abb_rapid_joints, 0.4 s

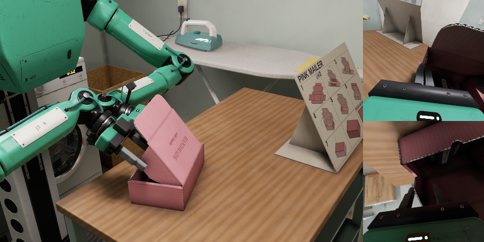R joints 45 42 -77 131 2 -82 81, 522 -119 130, 79 11 -60, -7 99 8, 50. L joints 49 22 -99 120 -30 -115 101, 492 65 123, 94 24 -24, 27 -96 7, 2. Torso joints 683. Base. Camera 987 -801 633, -42 79 -44, 89 45 -5
T_ROB_R: MoveAbsJ [44.6,42.3,-76.6,130.9,2.0,-82.0,81.1], vmax, fine, tool0;
T_ROB_R: g_MoveTo 50.5;
T_ROB_L: MoveAbsJ [48.5,21.8,-98.7,119.7,-29.8,-114.7,101.0], vmax, fine, tool0;
T_ROB_L: g_MoveTo 2.0;
Set_torso [683.3];
Set_base [0.0,0.0,0.0];

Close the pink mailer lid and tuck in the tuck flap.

T_ROB_R: MoveAbsJ [50.3,45.6,-76.0,139.5,13.1,-85.4,73.6], vmax, fine, tool0;
T_ROB_L: MoveAbsJ [48.4,21.8,-98.4,119.8,-29.0,-114.2,101.0], vmax, fine, tool0;
T_ROB_L: g_MoveTo 0.5;
Set_base [0.2,-0.1,0.0];
